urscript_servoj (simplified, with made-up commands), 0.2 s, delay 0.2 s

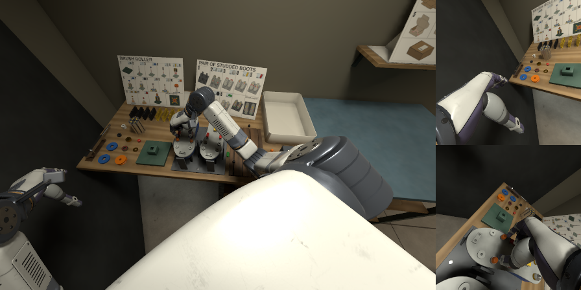R joints 22 20 -7 108 43 -93 -23, 535 -193 158, 0 0 -100, 72 70 0, 28, tips 15 17 125, 15 77 125, 6 43 74, -10 40 66, -21 39 59. L joints 19 18 -10 135 12 -102 28, 497 197 253, 18 -9 -98, -98 -8 -18, 96, tips 15 12 123, 21 -106 124, 4 -106 125, -13 -107 122, -28 -104 102. Torso joints 818. Base. Head -40 54. Camera 106 -47 671, 45 -37 -81, -64 -77 0
right: servoj([0.3821, 0.3411, -0.1143, 1.8857, 0.7501, -1.6173, -0.4077])
right: rq_move(179)
right: set_thumb([0.015, 0.017, 0.125])
right: set_index([0.015, 0.077, 0.125])
right: set_middle([0.006, 0.043, 0.074])
right: set_ring([-0.010, 0.040, 0.066])
right: set_little([-0.021, 0.039, 0.059])
left: servoj([0.3297, 0.3150, -0.1751, 2.3528, 0.2129, -1.7845, 0.4803])
left: rq_move(0)
left: set_thumb([0.015, 0.012, 0.123])
left: set_index([0.021, -0.106, 0.124])
left: set_middle([0.004, -0.106, 0.125])
left: set_ring([-0.013, -0.107, 0.122])
left: set_little([-0.028, -0.104, 0.102])
set_torso([0.818])
set_base([0.000, 0.000, 0.0000])
set_head([-0.6895, 0.9479])

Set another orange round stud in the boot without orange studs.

right: servoj([0.3005, 0.4002, -0.0323, 2.0387, 0.7518, -1.6570, -0.3443])
right: rq_move(211)
right: set_thumb([0.015, 0.025, 0.125])
right: set_index([0.015, 0.068, 0.126])
right: set_middle([0.006, 0.044, 0.074])
left: servoj([0.3286, 0.3148, -0.1769, 2.3548, 0.2108, -1.7851, 0.4812])
